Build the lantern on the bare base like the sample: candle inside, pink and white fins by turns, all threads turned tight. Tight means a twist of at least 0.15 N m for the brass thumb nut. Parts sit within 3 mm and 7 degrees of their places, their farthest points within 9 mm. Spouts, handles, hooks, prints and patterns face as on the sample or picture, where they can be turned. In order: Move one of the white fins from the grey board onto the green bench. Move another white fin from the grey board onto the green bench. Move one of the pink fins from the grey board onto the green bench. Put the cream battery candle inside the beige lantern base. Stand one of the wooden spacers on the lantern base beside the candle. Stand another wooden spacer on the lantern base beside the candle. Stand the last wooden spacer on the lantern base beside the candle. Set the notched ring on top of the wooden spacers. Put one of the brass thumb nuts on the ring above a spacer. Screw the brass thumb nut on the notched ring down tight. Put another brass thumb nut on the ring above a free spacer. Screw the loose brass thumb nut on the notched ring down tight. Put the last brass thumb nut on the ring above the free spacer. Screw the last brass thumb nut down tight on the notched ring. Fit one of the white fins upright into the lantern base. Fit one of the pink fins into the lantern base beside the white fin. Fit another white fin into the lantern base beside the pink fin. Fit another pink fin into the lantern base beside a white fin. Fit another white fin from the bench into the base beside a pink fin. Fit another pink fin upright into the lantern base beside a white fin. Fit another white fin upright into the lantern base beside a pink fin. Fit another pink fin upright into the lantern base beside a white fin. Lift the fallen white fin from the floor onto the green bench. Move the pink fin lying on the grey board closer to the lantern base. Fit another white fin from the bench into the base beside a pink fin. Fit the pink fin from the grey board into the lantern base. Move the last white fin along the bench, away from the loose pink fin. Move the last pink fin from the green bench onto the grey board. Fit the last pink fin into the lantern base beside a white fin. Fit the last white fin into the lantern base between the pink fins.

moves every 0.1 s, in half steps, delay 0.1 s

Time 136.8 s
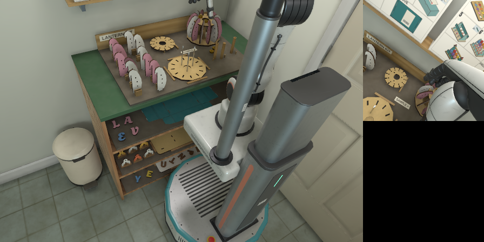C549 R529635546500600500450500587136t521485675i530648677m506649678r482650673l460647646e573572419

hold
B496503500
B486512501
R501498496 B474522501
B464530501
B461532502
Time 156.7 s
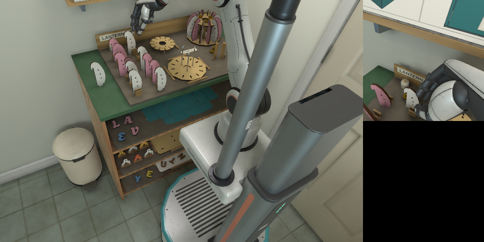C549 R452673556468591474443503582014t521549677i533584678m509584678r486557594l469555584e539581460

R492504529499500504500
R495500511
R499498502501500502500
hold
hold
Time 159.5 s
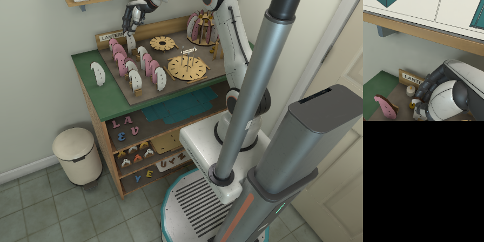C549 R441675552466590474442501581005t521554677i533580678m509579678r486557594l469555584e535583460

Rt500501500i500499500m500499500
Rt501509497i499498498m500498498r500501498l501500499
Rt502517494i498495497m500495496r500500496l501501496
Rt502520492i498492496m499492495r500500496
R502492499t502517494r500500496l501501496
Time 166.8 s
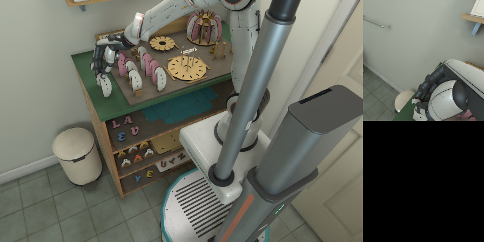C549 R424678469470590469428500569004t522553677i534579678m509579678r486561580l469560572e541563423

Rt500498500i500503500m500503500
Rt500493500i500506500m500506500r499499502l501498505
Rt500495500r500497509l500498504
Rr499499507l501497508
Rr500499504l500499505
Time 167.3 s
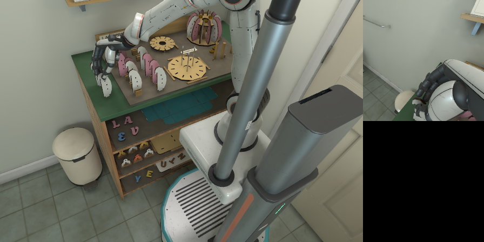C549 R424678469471590469428500569016t521548677i534585678m509585678r486558586l469557577e541563423

Rr500498505l500500504
Rl500500502
Rr500498504l501500502
Rr500500503l501500502
Rr500501502l501500502
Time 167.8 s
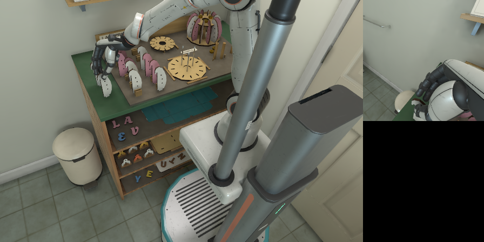C549 R424678469470590469428500569017t521548677i534586678m509585678r486556592l469557582e541563423

Rr500501502
Rl500499501
Rl500499501
hold
Rl501499501
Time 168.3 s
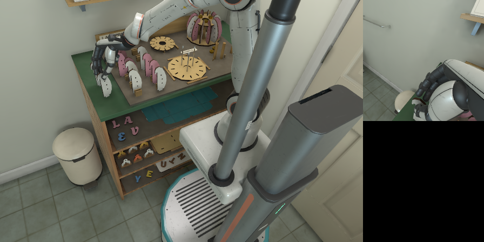C549 R424678469470590469428500569017t521548677i534586678m509585678r486557594l469556584e541563423

hold
R502496501
R502488501
R504478499
R504470499
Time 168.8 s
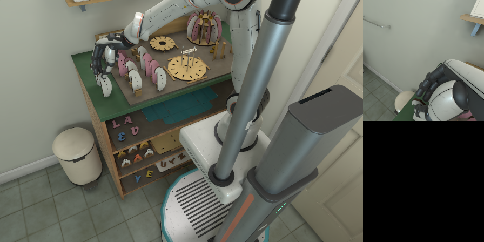C549 R424676469470590469428500569017t521548677i534586678m509585678r486557594l470555585e542563422

R502464501
R502458501
R505458505t500502500i500499500m500499500
R508462523505504495500t500506499i499497499m500497499r500500498l500500499
R512468547509506490500t500501500i500499500m500499500r499500500l500501500
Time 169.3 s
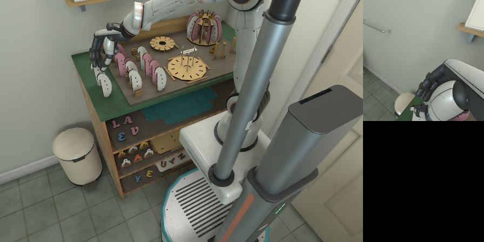C549 R424667472471591471429500570014t522549676i534585678m509584678r486557594l470555584e546561419

R518476571511508489500
R521486591512508487500r500500501l500500501
R524490597512508487500
R525494600512508487500
R525498600512510487500
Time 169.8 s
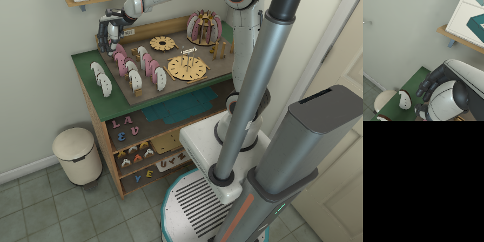C549 R430663496480596482434501575014t521549677i534585678m509584678r486557594l469555585e543563425

R523502601514510487500
R521506599514508487500
R521512601512508487500
R515522599512506487500
R506530593512504487500
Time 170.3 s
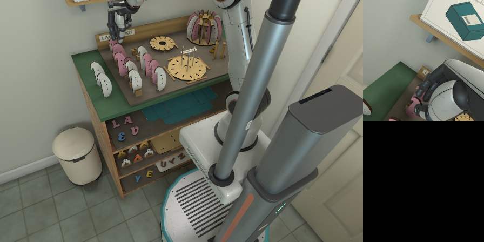C549 R435666523492599492440501580014t521549677i534585678m509584678r486557594l469555585e535569436

R495532579511502489500
R490530560509502490500
R490522539508500494500
R492514521
R496504507504500499500
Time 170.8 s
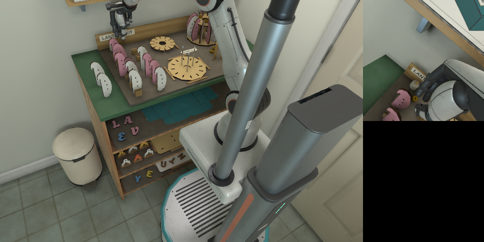C549 R433673539499600498441501581014t521549677i534585678m509584678r486557594l469555585e527577446

hold
hold
hold
R495500495
R488500491
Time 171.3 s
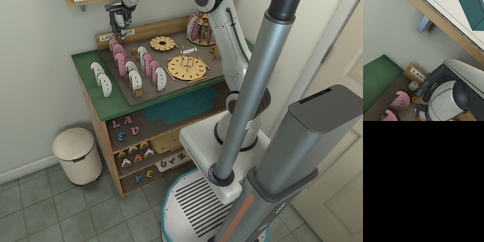C549 R433673539500600499441500581014t521549677i534585678m509584678r486557594l469555585e527577446

R479502484
R477502479
R475504477
R477502479
R480502482
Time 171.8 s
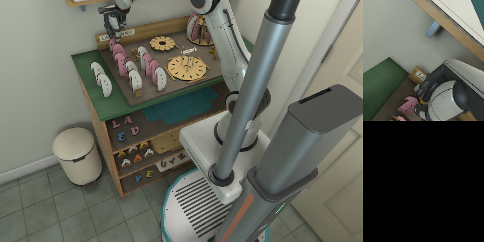C549 R426675534500600500441500581014t521549677i534585678m509584678r486557594l469555585e523578444

R485500486
hold
R501498498
hold
Rt500505500i500495500m500495500
hold
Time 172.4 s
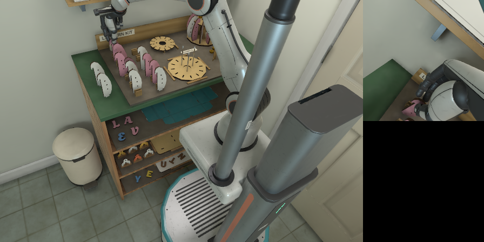C549 R423675532500600500441500581014t521549677i534585678m509584678r486557594l469555585e522579444

Rt500505500i500494500m500495500
Rt500505500i500494500m500495500
Rt500502500i500494500m500495500
Ri499498499m500499499
Rt501509497i498497498m500498498r500501498l501500498
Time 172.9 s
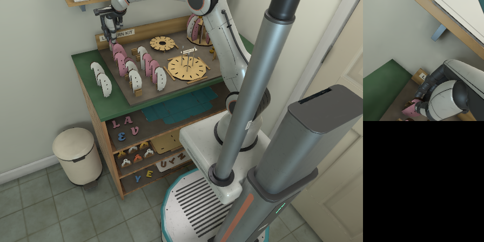C549 R423675532500600500441500581003t521553678i534577679m509577679r486557594l469555585e522579444

Rt502517494i498495497m500495497r500500496l501501496
Rt502520493i498492497m499492496r500500496
Ri498491497r500500496l501501496
R502494499i498490497m499491496r500500496l501501496
R502488499r500500496
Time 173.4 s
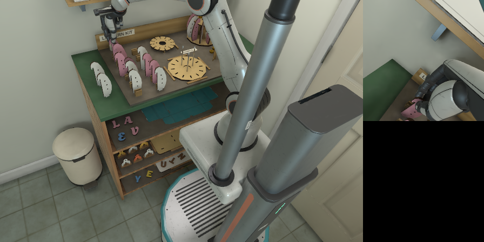C549 R424675532500600499441500581001t521556676i533578678m509578678r486557589l470557580e522579444

R501484498r500501496l500501497
R497486495r500501496l500501497
R496492493500498500500
Rr499501496l500501497
hold
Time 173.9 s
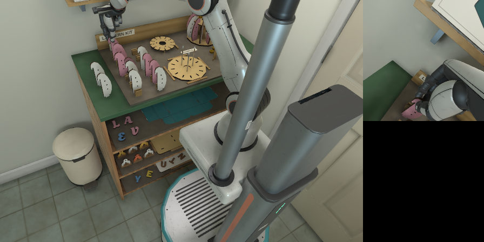C549 R422673531500600500441500581001t521555676i533577678m509578678r486558583l470558575e522578443

hold
R491496494r500502498l500501498
R475496485
R457496474
R445494465r499502499
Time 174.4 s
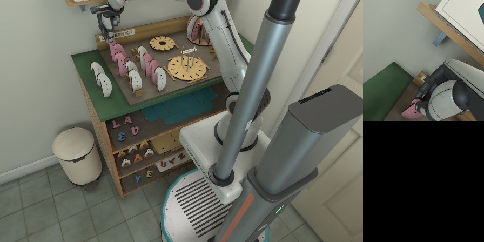C549 R419673529500600499441500581001t521555676i533577678m509578678r486560580l469560572e520580443

R441492455
R444492448
R456488441503498503500
R467484435505496505500
R479486439504494507500
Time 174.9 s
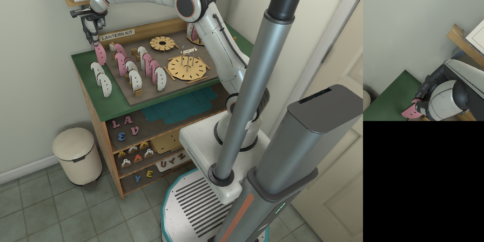C549 R404671516499600501440499580001t521555676i533577678m509578678r485561579l469560572e515581438

R485494446503494505500
R493510465501494502500
R498524483
R502526494499498502500
R503520497
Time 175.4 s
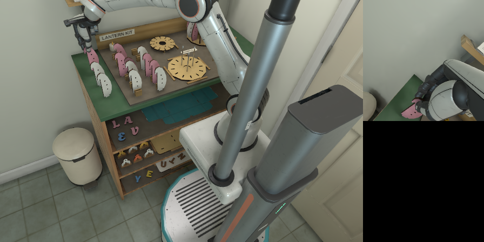C549 R400673506496600503437495577001t521555676i533577678m509578678r485561579l469560572e515579434

R504508499
hold
hold
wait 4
R502496501
hold
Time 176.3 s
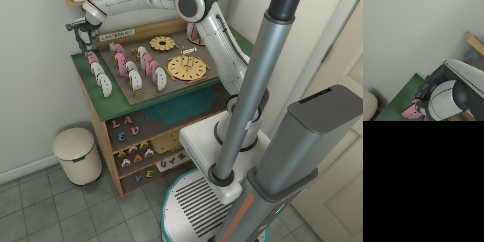C549 R400675506495600503437495577001t521555676i533577678m509578678r485561579l469560572e515579435

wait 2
R504500499
R504504499
R502506499
R502508499
R502508499
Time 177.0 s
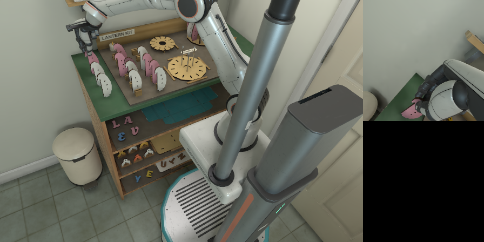C549 R400677506495600503437495577001t521555676i533577678m509578678r485561579l469560572e515580435

R504508499
R504504499
hold
R502498499
hold
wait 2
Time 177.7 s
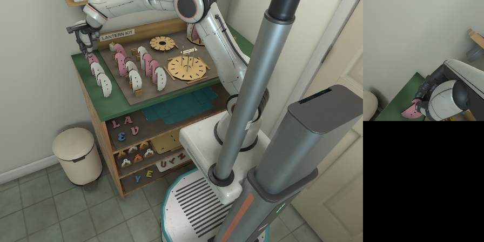C549 R401678506495600503437495577003t521554677i534578679m509578678r485561579l469560572e514580435

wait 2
Rt501509497i499495498m500496498
Rt500501500i500499500m500499500
Rt500499500i500501500m500501500
R502498501t500499500i500502500m500502500
Rt500498500i500503500m500503500
Rt500498500i500503500m500503500
Rt500493500i500507500m500506500r500498505l501498504
Rt500495500l500498504
Ri500504500r500497510l501497508
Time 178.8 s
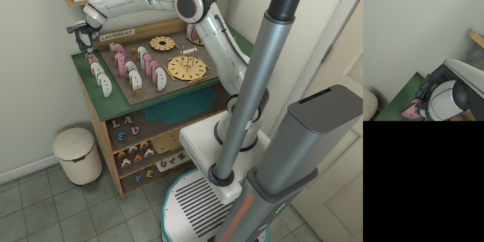C549 R400678506496600503437495577013t521549677i534583678m509584678r485560582l469559574e514580435

Rr500499506l500499504
Rr500500505
Rr500500503l501498504
Rr500500503
Rr500500503l501499504
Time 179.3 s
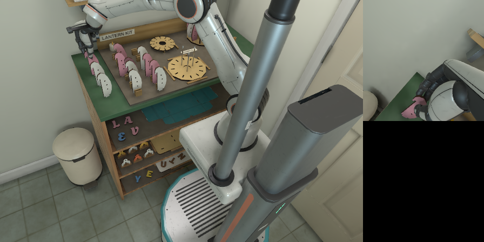C549 R400678506495600503437495577017t521547677i534586679m509586678r486558591l469556581e514580435

Rr500499502l501500502
Rr500499502
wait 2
Rt500506500i500493500m500495500
R504498499
Rt500506500i500493500m500495500
